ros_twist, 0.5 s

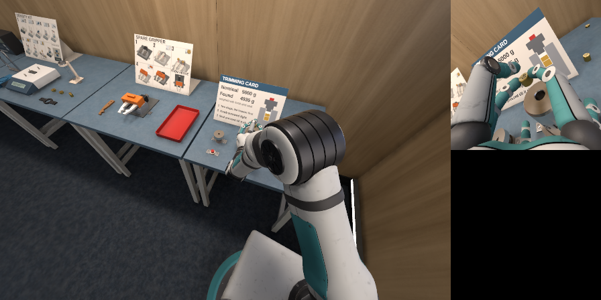R 571 394 156, 99 15 -2, -2 -1 -100, 155, tips 0 -28 147, 16 -4 149, 68 93 131, -67 91 133, -16 -4 148. Base. Camera 6 226 751, 52 29 -80, 49 -87 0

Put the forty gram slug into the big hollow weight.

twist: {linear: {x: 0.000, y: 0.000, z: -0.001}, angular: {x: 0.00, y: 0.00, z: 0.00}}
gripper: {position: 0.155}
thumb: {thumb_x: 0.000, thumb_y: 0.000, thumb_z: 0.000}
index: {index_x: 0.000, index_y: 0.000, index_z: 0.000}
middle: {middle_x: 0.000, middle_y: 0.000, middle_z: 0.000}
ring: {ring_x: 0.000, ring_y: 0.000, ring_z: 0.000}
little: {little_x: 0.000, little_y: 0.000, little_z: 0.000}
cmd_vel: {linear: {x: 0.000, y: 0.000}, angular: {z: 0.000}}
